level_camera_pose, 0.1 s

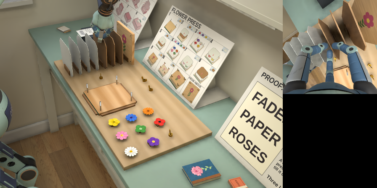R -161 663 1325, -20 92 34, 83 35 -45, 14, tips 0 -15 146, 13 7 146, -13 7 146. Base. Camera 1632, 2 59 81, 100 -3 0
R460666581480592534583535455014t500500500i500500500m500500500 B500500500

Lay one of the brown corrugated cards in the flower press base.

R460667581480592534583534455014
